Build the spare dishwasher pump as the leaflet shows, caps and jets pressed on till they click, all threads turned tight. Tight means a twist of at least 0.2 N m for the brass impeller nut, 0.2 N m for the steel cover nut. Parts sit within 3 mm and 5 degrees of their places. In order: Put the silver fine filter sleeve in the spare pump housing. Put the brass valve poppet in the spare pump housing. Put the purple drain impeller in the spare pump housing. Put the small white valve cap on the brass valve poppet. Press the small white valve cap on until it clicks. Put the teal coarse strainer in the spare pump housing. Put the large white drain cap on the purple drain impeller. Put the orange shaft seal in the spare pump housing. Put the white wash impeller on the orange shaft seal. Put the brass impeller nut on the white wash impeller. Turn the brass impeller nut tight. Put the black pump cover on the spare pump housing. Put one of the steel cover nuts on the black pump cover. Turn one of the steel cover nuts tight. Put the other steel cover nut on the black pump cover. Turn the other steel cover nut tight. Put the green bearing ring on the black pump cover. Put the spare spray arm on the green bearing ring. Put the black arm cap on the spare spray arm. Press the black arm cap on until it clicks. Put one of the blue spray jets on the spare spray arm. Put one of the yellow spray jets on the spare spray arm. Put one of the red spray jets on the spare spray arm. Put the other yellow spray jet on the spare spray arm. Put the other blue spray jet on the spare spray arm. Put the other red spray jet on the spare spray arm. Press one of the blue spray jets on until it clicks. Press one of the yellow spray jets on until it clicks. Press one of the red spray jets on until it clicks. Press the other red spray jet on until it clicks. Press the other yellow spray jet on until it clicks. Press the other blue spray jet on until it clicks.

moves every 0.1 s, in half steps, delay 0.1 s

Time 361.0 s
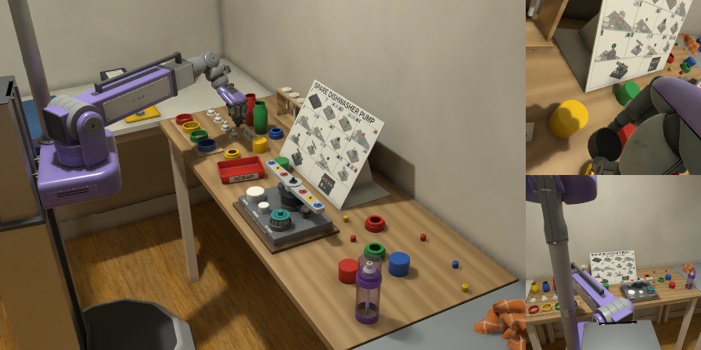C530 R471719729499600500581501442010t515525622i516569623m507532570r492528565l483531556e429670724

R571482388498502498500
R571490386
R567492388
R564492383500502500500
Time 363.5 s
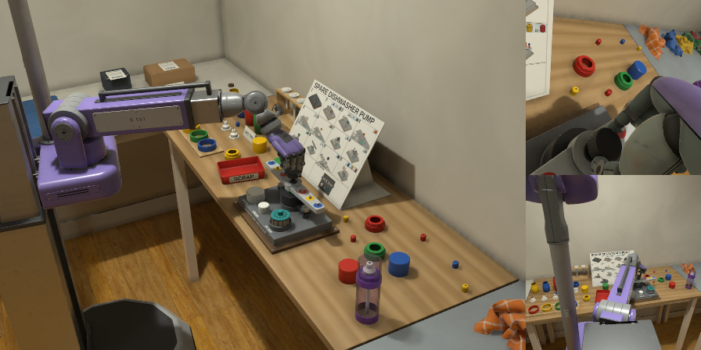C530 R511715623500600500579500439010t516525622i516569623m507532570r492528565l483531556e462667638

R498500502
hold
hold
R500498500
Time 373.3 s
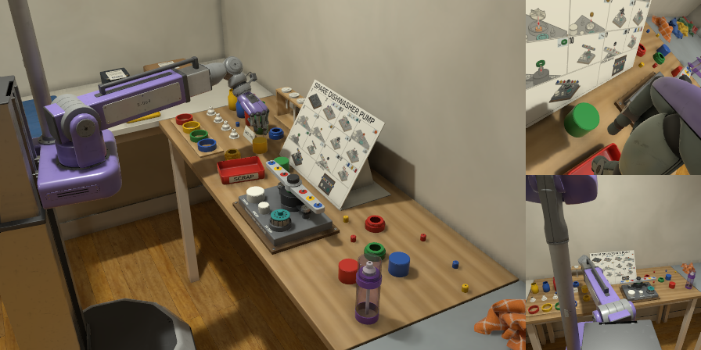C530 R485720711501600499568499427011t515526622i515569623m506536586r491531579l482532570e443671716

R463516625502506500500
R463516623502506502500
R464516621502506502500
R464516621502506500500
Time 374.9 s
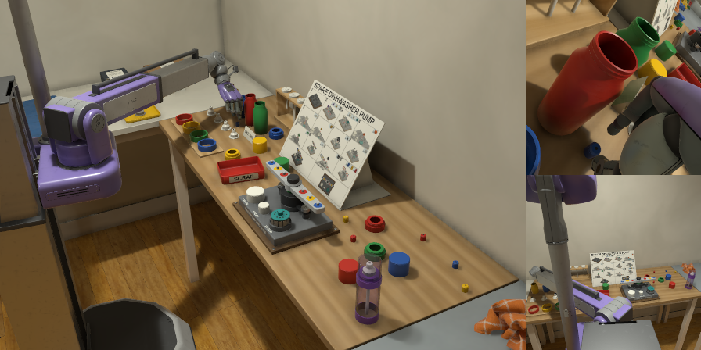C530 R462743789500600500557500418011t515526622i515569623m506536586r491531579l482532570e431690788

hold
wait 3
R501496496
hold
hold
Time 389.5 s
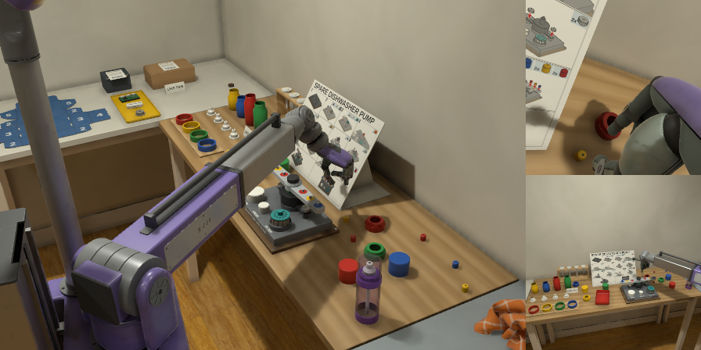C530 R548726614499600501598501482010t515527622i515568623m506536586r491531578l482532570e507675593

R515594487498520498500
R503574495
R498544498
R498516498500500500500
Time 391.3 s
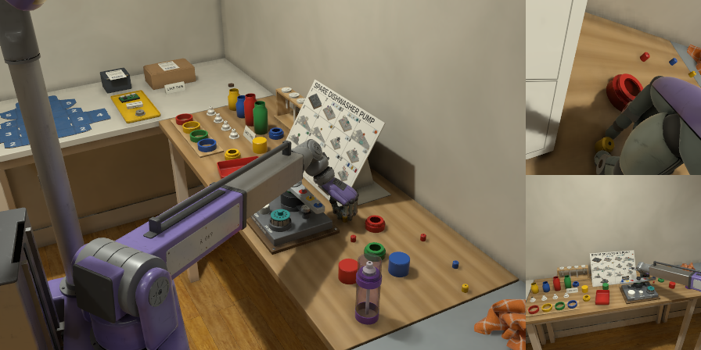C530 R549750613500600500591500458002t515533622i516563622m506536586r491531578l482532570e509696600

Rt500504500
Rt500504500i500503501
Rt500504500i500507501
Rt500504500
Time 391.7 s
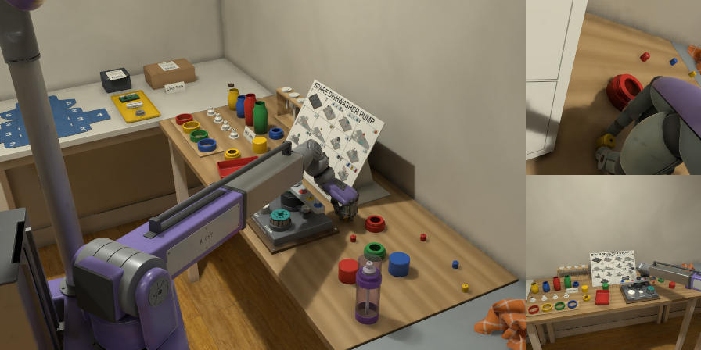C530 R549750613500600500591500458000t515537622i515567623m506537587r491531578l482532570e509696600

Rt500504500
Rt500504500
Rt500504500
Rt500501499i500494499
Rt500505497i500489499m500499498r500500499l501500500
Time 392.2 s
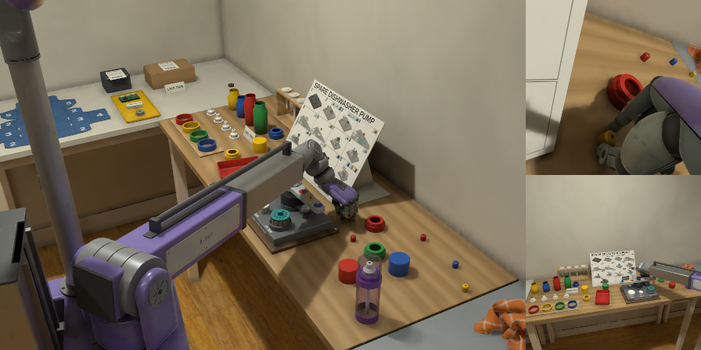C530 R549750613500600500591500458000t515540623i515572623m506537587r491531578l482532570e509696600

Rt500502499i500495499m500499500r500501500l500500501
Rt500503499i500499500
Rt501507497i501496499m500499498r500499498l501500499
Rt501512495i501491498m500498496r500499496l502499496
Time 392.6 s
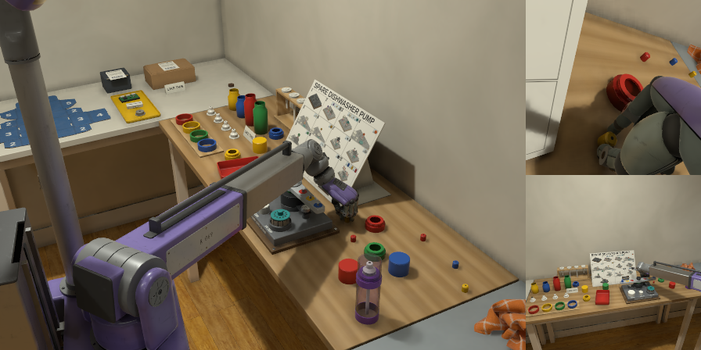C530 R549750613500600500591500458000t515539622i515567623m506537587r492532578l482532570e509696600

Rm500498496
Ri501491498m500498496r500499496l502499496
Rm500498496r500499496l501499496
Rm500498496r500499496l501499496
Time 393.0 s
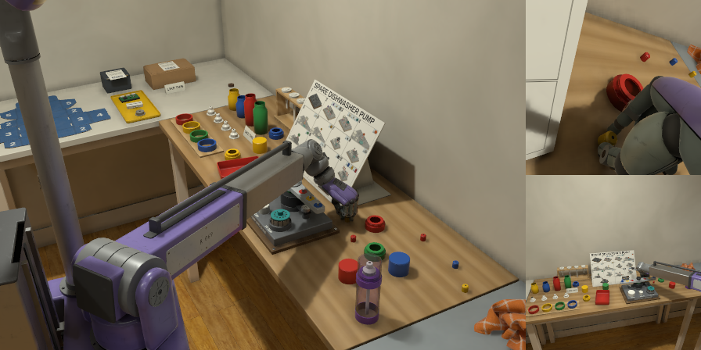C530 R549750613500600500591500458000t515541621i515566622m506536584r492530574l483531565e509696600

Rm500498496r500499496l501499496
R498496498m500498496r500499496l501500496
R498478498m500499496r500499496
R498452498m500499496r500499496
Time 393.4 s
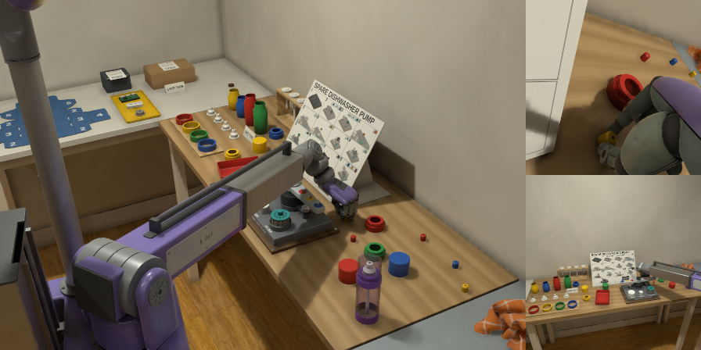C530 R549750613500600500591500458000t515541621i515566622m506535581r492529570l484530560e509695600

R498420498502498500500m500499496r500499496l500500498
R498394502502492500500m500499496r500500496
R487382516500488500500m500499496l500501499
R469384539498486500500m501499496r500500497
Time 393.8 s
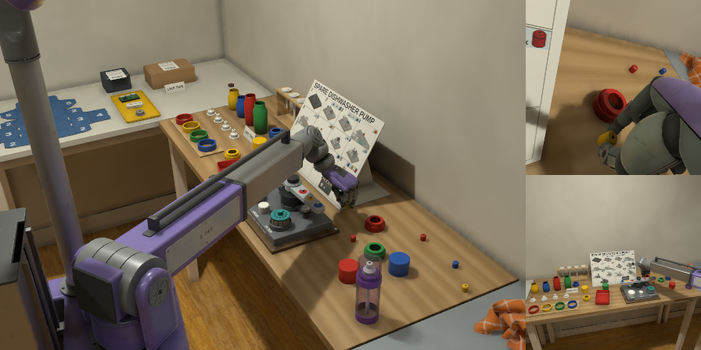C530 R549733613500600501592500461000t515541621i515567622m506534577r492528566l483530557e508679599

R449410567500486500500m501499496r500500497
R433444588500484500500m500499496
R417472595500484500500
R406484589500486500500m500499497
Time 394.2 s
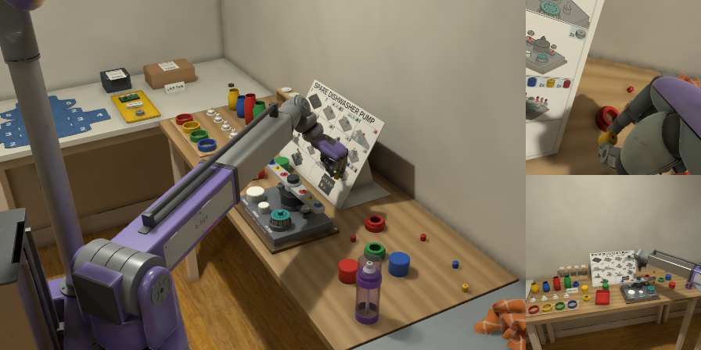C530 R538717628500600500596500471000t515541621i515567622m507533572r492528564l483531556e497667612

R391486571502486500500
R381486553502486500500
R378490536500486500500
R385494523500488500500
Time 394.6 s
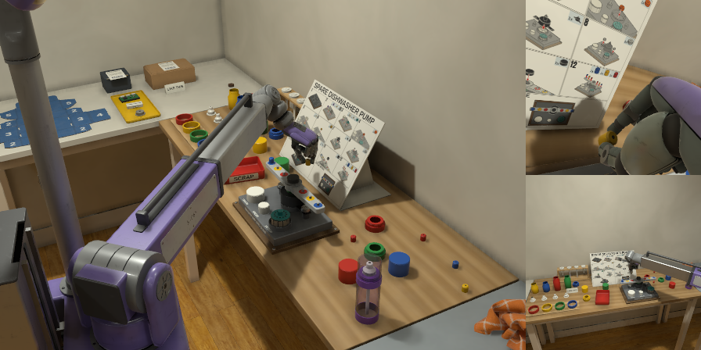C530 R515715642500600500598500480000t515541621i515567622m507532571r492528564l483531556e476666620

R409504514500490500500
R439514508
R469514504502496502500
R490506500
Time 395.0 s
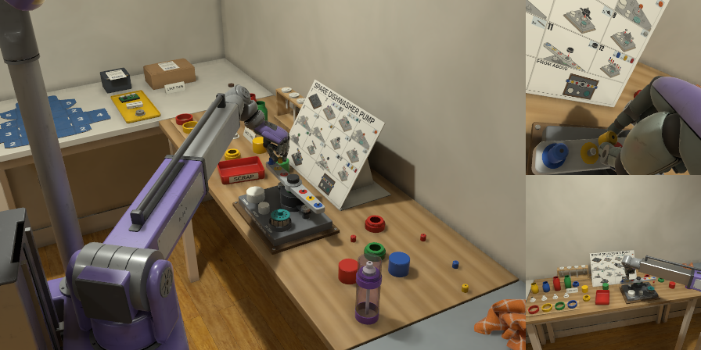C530 R499717645501600500599499486000t515541621i515567622m507532571r492528564l483531556e464667621

hold
R500498498500500500500
hold
R500500498
R502502498
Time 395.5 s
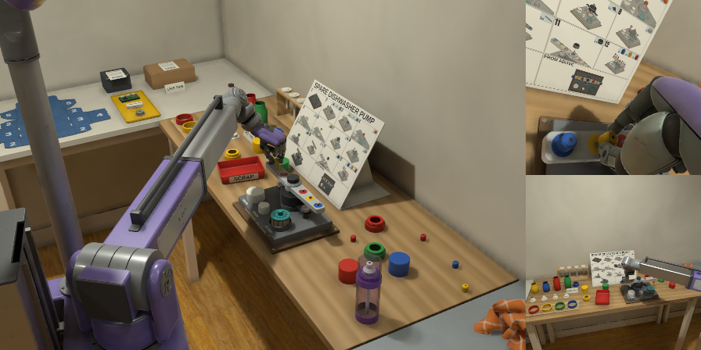C530 R498717646500600500599500487000t515541621i515567622m507532571r492528564l483531556e464668621

R502506500
R500506500
R500504498t501509497
R500504498
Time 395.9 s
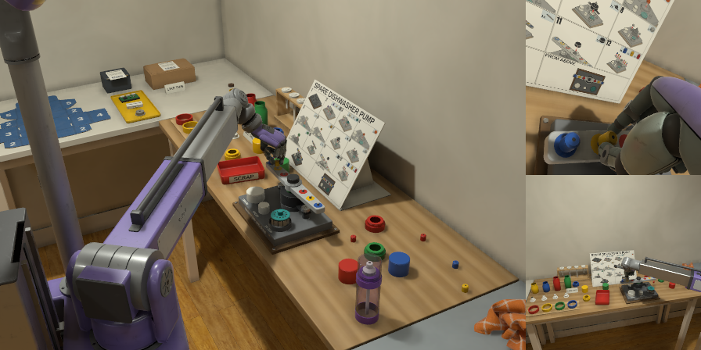C530 R498719646500600500599500487000t515541621i515567622m507532571r492528564l483531556e464669621

R500504498
R498504498
R498504498
R500504498
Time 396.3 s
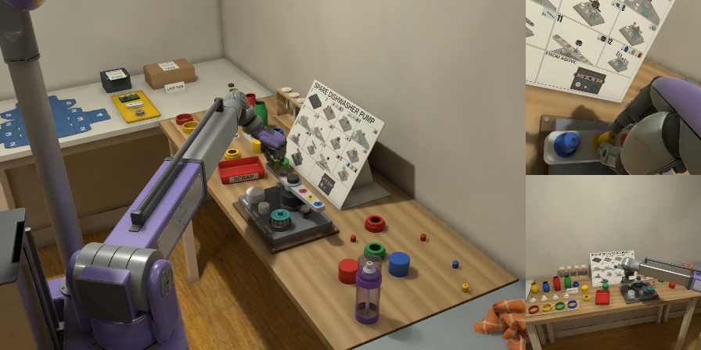C530 R498720646500600500599500487000t515541622i515567622m507533570r492528564l483531556e464670621

R500502498
R500500498
hold
hold
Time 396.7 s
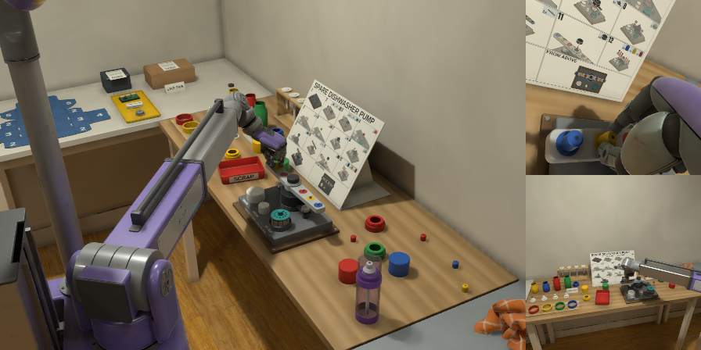C530 R498721646500600500599500487000t515541622i515567622m507533570r492528564l483531556e464671621

Rt501506498i501494499
Rt500501500i500499500r500500499l500500501
Rt500499500i500501500r500500501l501500500
Rr499500500l501500500
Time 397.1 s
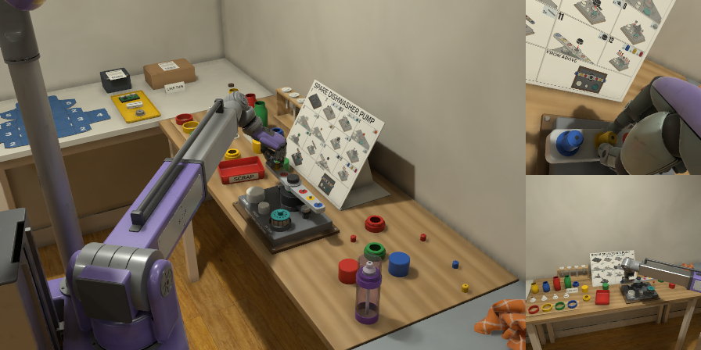C530 R498721646500600500599500487000t515540622i515568623m507533570r492528564l483531557e464671621

Rt500499500i500501500r500500499l501500500
Ri500501500r500500499l499500500
Rt500498500i500503500l499500500
Ri500502500
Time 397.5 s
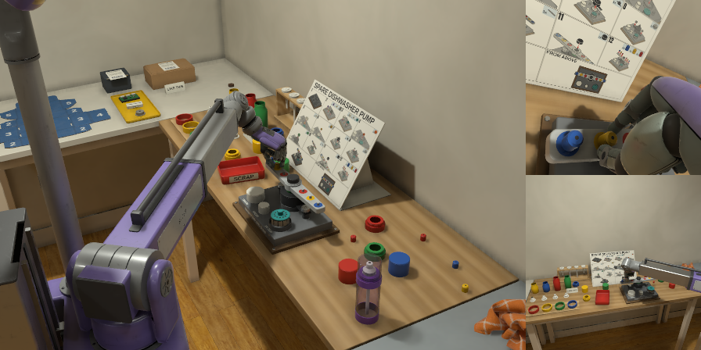C530 R498721646500600500599500487000t515539622i515569622m507532570r492528564l483531556e464671621

Rt500496500i500502500m500500504r500500503l500500502
Rt500492500i500502500m500501507r500499505l500500508
Rt501490500m500500509r499502509l500500510
R505486495i500502500m499503510r499502507l500501510
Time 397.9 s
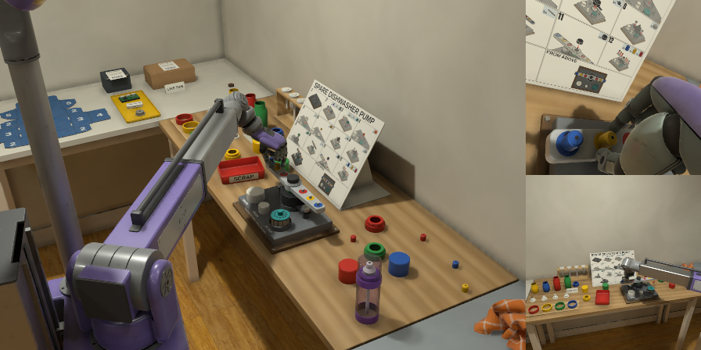C530 R498721646500600500599500487006t515531622i515572623m507533577r492528570l482531563e464671621

R512468490t500495500i500500501m499502506
R536456475500498500500m499503506r500501503l500501505
R568460457500496500500i500498500m500501503r500501503l500501502
R596468442500494500500i500497500m500501503l500501502
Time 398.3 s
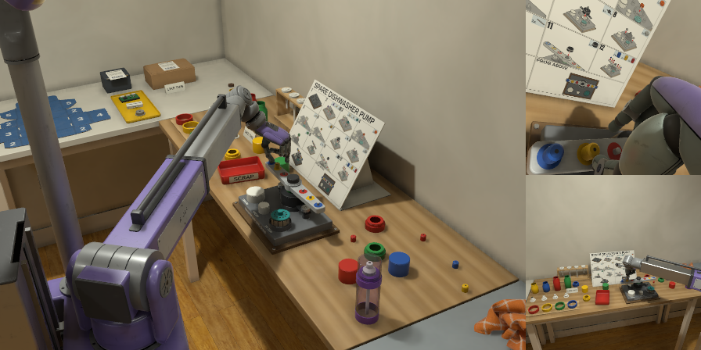C530 R506714641500600500599500488012t515527622i515572623m506535585r492531577l482532569e471665616

R605478436500494500500i500497500m500501502l500501502
R608484435500494500500i500497500
R610486431500494498500
R612490431500494498500
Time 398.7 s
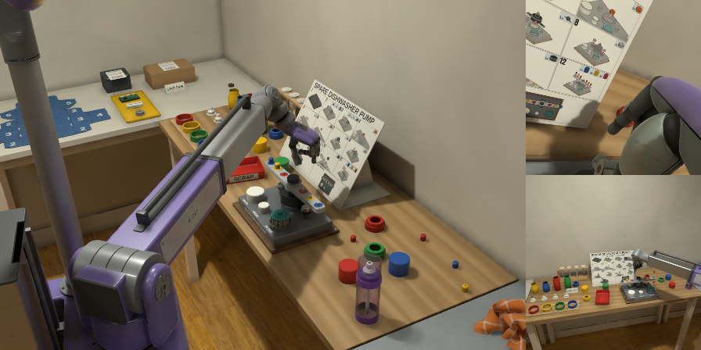C530 R528710628500600500600500493011t515527622i515569623m506536586r492531578l482532570e489662603

R610494433500494500500
R610498433500494500500
R610502431500494498500
R610508431500494498500
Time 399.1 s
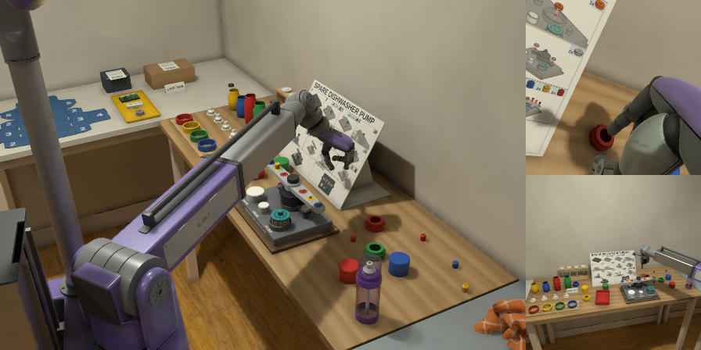C530 R550710615500600500600500497010t515527622i515568623m506536586r492531578l482532570e509662591

R610512433500494498500
R610516433500494498500
R606520434500494500500
R606526432500494500500
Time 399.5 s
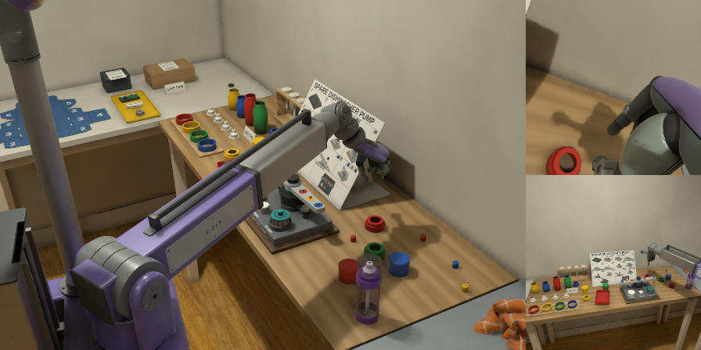C530 R573714601499600500600501501010t515527622i515568623m506536586r492531578l482532570e529665578

R603530436500494498500
R599542439500494498500
R590562443500494498500
R568580457500494498500
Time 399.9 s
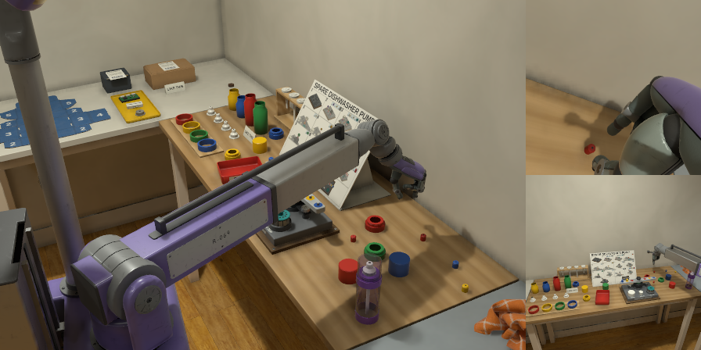C530 R593723589499600500600501506010t515527622i515568623m506536586r492531578l482532570e547673567

R540590474500496498500
R517586487
R504568493
R499540496
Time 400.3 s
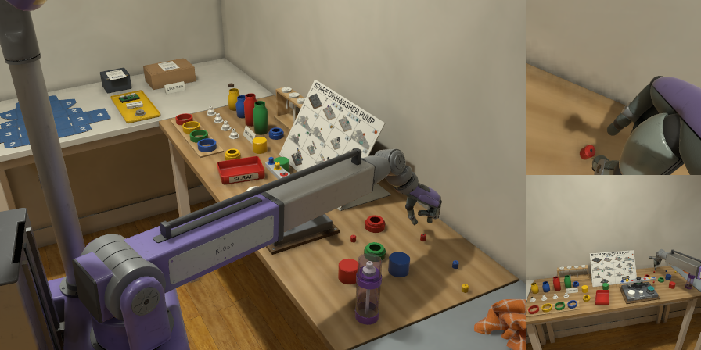C530 R599741586500600500600500508010t515527622i515568623m506536586r492531578l482532570e552688564

hold
R498502500
hold
hold
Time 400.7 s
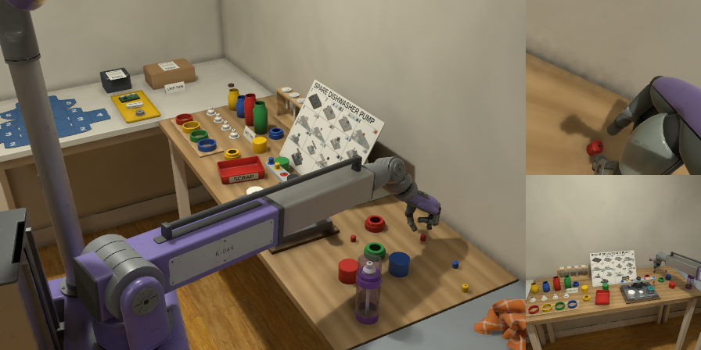C530 R599743586500600500600500508010t515527622i515568623m506536586r492531578l482532570e552690564

hold
hold
R496496497
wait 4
R500500498
R503512496
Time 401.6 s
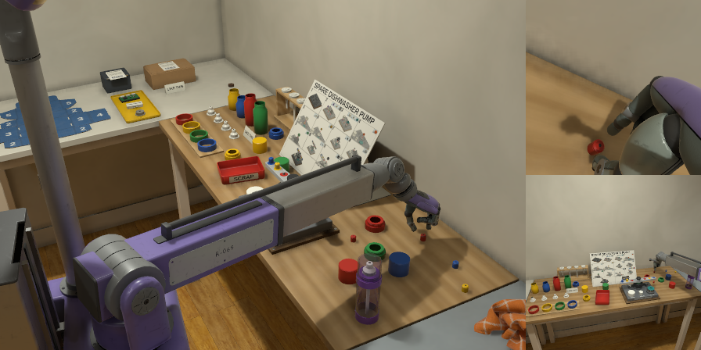C530 R599743586500600500600500508010t515527622i515568623m506536586r492531578l482532570e552690564

R507524495t500502500i500497500
R507532495t500505500i500494499
R503528496
R498516498t500505500
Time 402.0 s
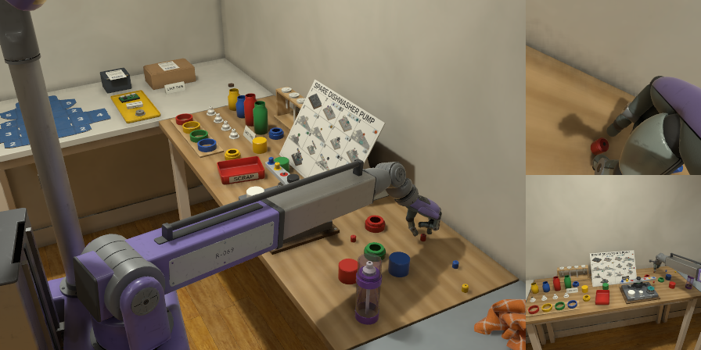C530 R600748585500600500600500508005t515529622i515564622m506536586r492531578l482532570e553695564

Rt500504500i500501500
Rt500504500
Rt500504500
Rt500504500i500501500
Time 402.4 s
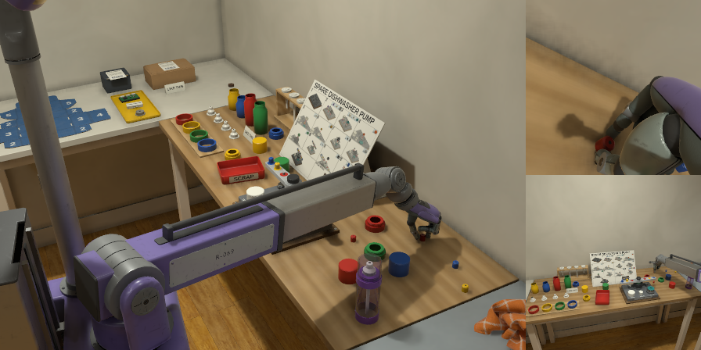C530 R600750585500600500600500508001t515534622i516564622m506536586r492531578l482532570e553696564

R498498498t500505500
Rt500502499i500502500
Rt500505497i500496499m500499498r500500498l501500499
Rt501509496i501491498m500498496r500499496l502499496
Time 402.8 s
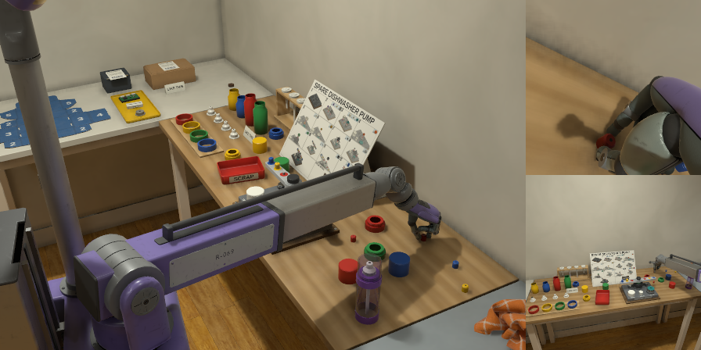C530 R600750585500600500600500508000t515537622i516566622m506536586r492531578l482532570e553696564

Rt501508497m500498496
Rm500498496r500499496l502499496
Rm500498496r500499496l501499496
Rm500498496r500499496l501499496
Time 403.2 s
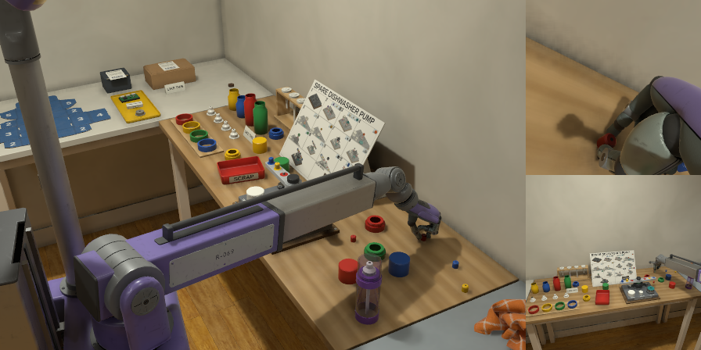C530 R600750585500600500600500508000t515538621i516564622m506534582r492530574l483531565e553696564

R498482498m500499496r500499496l501499496
R498456498m500499496r500499496l501500496
R492424500m500499496r500499496
R476398505m500499496r500499496l500500498
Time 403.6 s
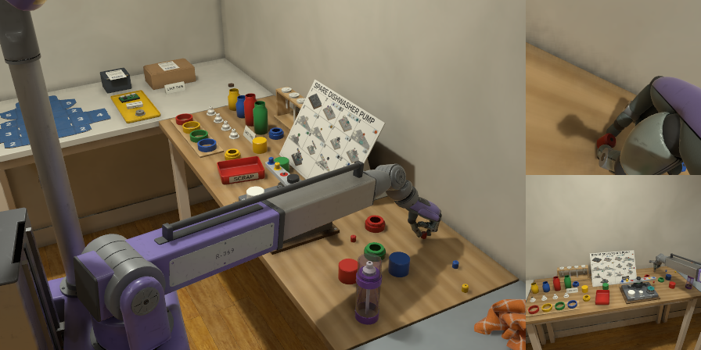C530 R600745585500600500600500508000t515538621i516564622m506533578r492529569l484530560e553690564

R449396512m500499496r500499496l500500498
R418408522500502500500m500499496r500500496
R392432529
R379456534m500500497
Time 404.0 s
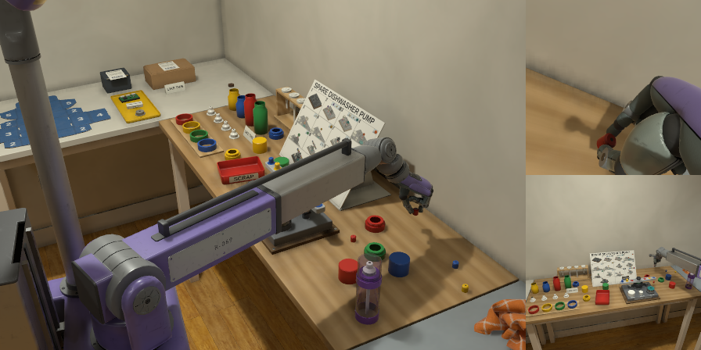C530 R588726589501600500600499507000t515538621i516564622m507532573r492528566l483530557e539674567

R368472534500502502500
R368478536m500501498r500501497l500501500
R368480536
R368480536500502500500
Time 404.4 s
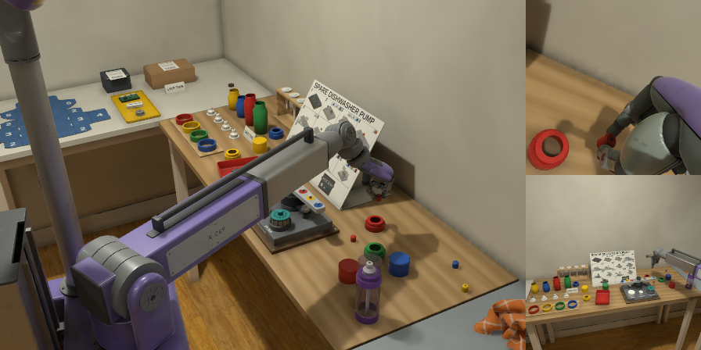C530 R562720597500600500600500506000t515538621i516564622m507532570r492529564l483531557e515670572

R370480534
R370480536500502502500
R374482535500502502500
R381486532
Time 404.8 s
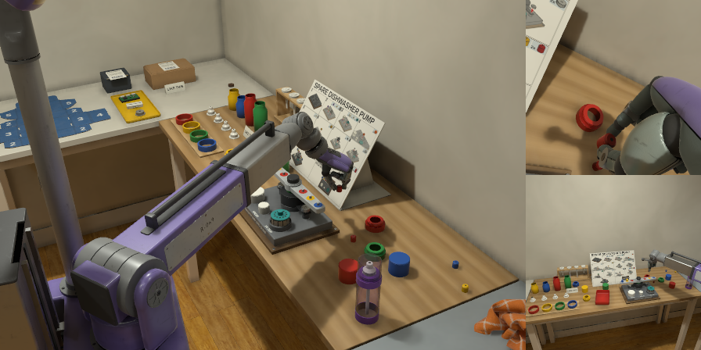C530 R535716604501600500600499504000t515538621i516564622m507533570r492529564l483531556e492667578

R401496526
R431508518500502502500
R461514510
hold
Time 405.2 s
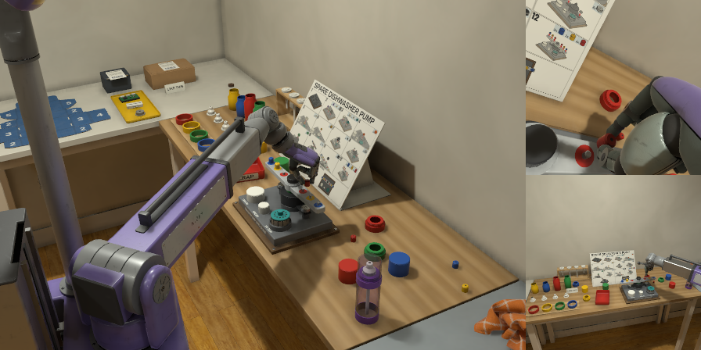C530 R518716609501600500600499503000t515538621i516564622m507533570r492529564l483531556e479667582

hold
hold
hold
hold
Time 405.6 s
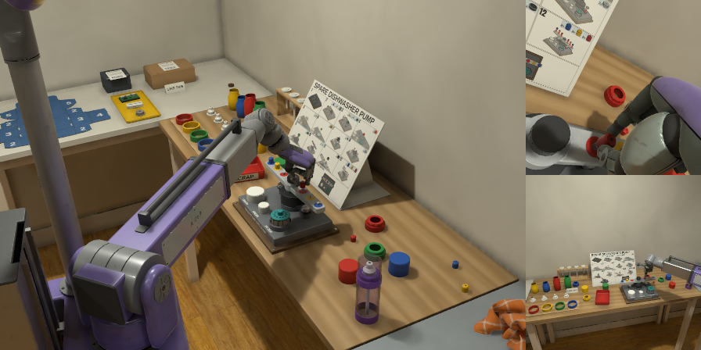C530 R517717610500600500600500503000t515538621i516564622m507533570r492529564l483531556e479668582

hold
R500500498
hold
R500498498
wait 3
R500502500
R500506500502500500500
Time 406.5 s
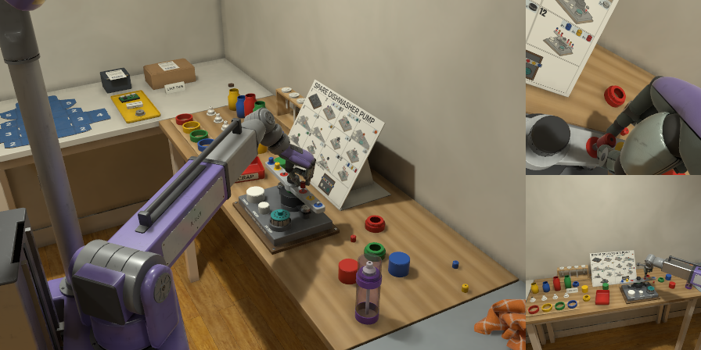C530 R517717610500600500600500503000t515538621i516564622m507533570r492529564l483531556e479668582

R500506500
R500506498
R500504498
R500504498
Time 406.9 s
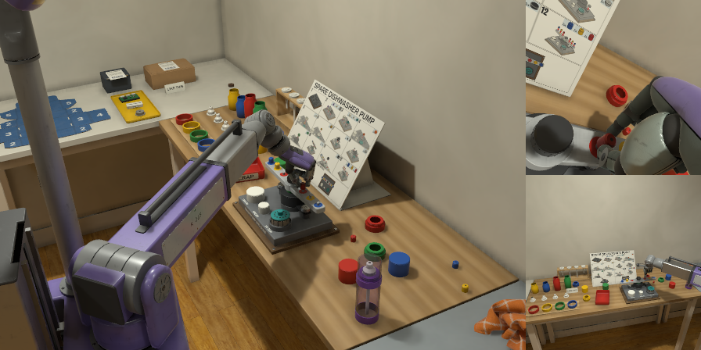C530 R517719610500600500600500503000t515538621i516564622m507533570r492529564l483531556e479669582

R498504498
R498504498t501506498i501492499
R500504498
R500504498
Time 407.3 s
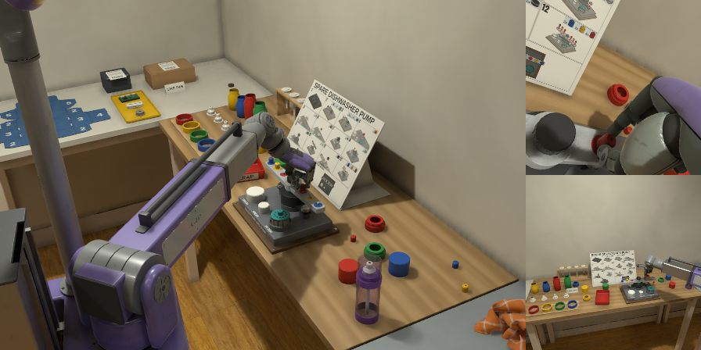C530 R517720610500600500600500503000t515538621i515564622m507533570r492529564l483531556e479670582

Rt501508498i501491498
hold
hold
Rt501507498i501493499
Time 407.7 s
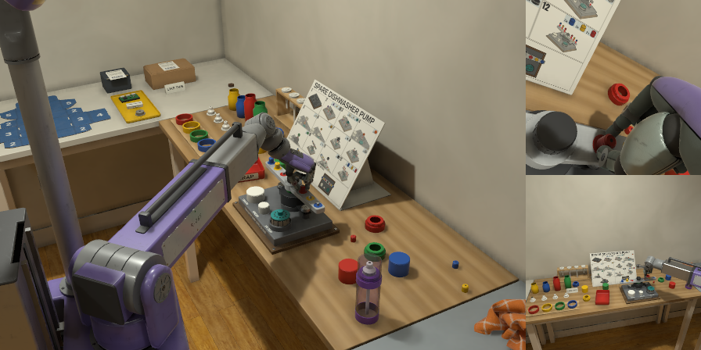C530 R517721610500600500600500503000t515537622i516563622m507533570r492529564l483531556e479671582

Rt500502499i500498500r500500499
Rt500499500i500501500r500500499
Rr499500500
Rt500499500i500501500r499500500
Ri500501500r500500499
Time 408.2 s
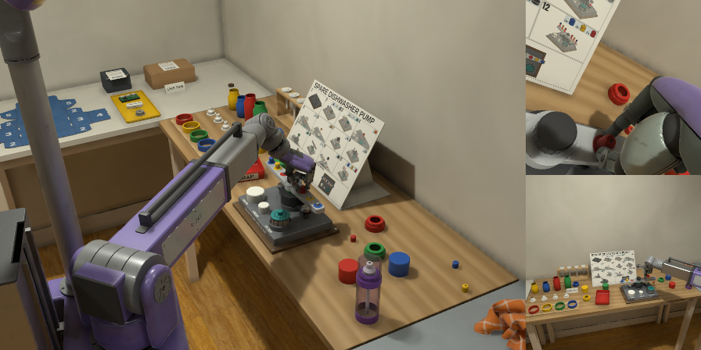C530 R517720610500600500600500503000t515536622i515565623m507533570r492529564l483531556e479671582

Rt500497500i500503500r500500499
Ri500503500
Rt500496500i500503500m500500503r500500503l500500502
Rt500494500i499503500m500500506r500501507l500499506
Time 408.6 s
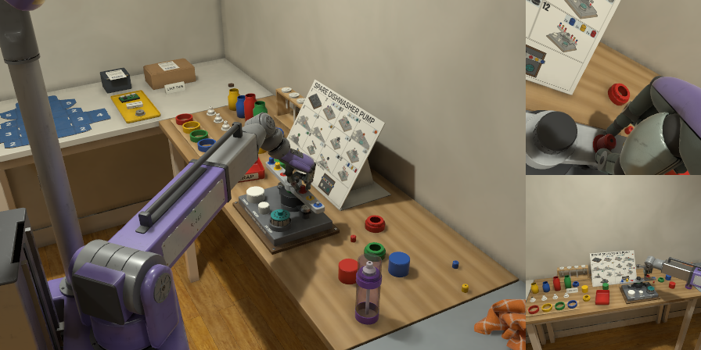C530 R517721610500600500600500503001t515533622i516567623m507533570r492529564l483531557e479671582

Rm500502511r499500506l500500510
R502488492500498498500t501495500m500502507r499500503l500500505
R506468481500496498500m500501504r499500505l500500505
R516462454500490500500t500499500i500499500m500501503r500500505l501500504
